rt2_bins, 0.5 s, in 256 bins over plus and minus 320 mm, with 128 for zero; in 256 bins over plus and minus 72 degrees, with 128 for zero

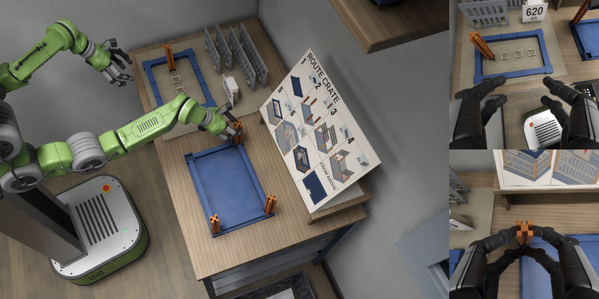R 682 -241 124, 62 -13 -78, -18 -98 2, 16, tips 18 -15 145, 18 17 146, -18 5 142, -18 -4 141. L 444 115 202, 53 -19 -83, -34 -94 0, 59, tips 18 37 147, 18 -37 147, -18 -37 147, -18 37 147. Base. Camera 328 -838 1268, 22 42 -88, 87 -49 -2

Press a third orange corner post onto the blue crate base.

0 128 128 132 128 128 128 254 128 128 128 128 128 128 128 128 128 128 128 128 128 128 128 128 128 128 136 128 128 128 128 128 128 128 128 128 128 128 128 128 128 128
